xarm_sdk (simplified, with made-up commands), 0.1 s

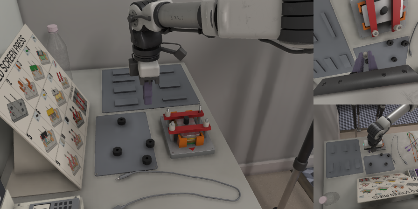R 707 60 839, 0 0 -100, -25 97 0, 13. Base. Camera 619 706 1268, 8 -82 -57, -100 -10 0
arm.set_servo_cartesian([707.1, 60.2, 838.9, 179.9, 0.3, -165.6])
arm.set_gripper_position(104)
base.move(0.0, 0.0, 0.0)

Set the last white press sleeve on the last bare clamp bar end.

arm.set_servo_cartesian([652.5, 62.1, 851.8, 179.9, -0.2, -165.6])
arm.set_gripper_position(66)
base.move(-0.1, 0.1, 0.0)
